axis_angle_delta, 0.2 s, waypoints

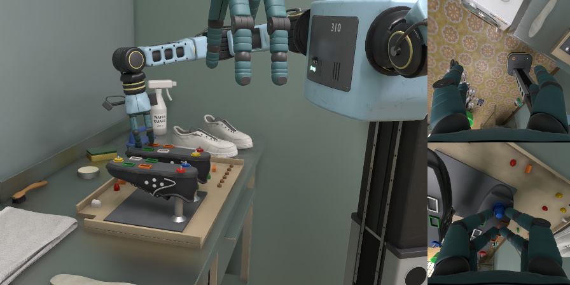R 484 -310 1074, -17 0 -99, -3 -100 0, 17, tips 16 -16 130, 19 18 130, -19 9 128, -19 -8 128. L 430 388 1361, 0 0 -100, 0 -100 0, 112, tips 19 66 131, 19 -66 131, -19 -66 131, -19 66 131. Base. Camera 574 853 1413, -23 -93 -28, -97 23 3

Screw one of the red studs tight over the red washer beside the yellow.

right position: -0.1 -0.1 1.5; rotation: -0.63 0.58 0.51 0.4; gripper: 1.6; thumb: 0.0 0.1 0.0; index: 0.0 0.0 0.0; middle: 0.0 0.0 0.0; ring: 0.0 0.0 0.0
left position: 0.0 0.1 0.0; rotation: 0.37 -0.91 0.20 0.1
base: 0.0 0.0 0.0
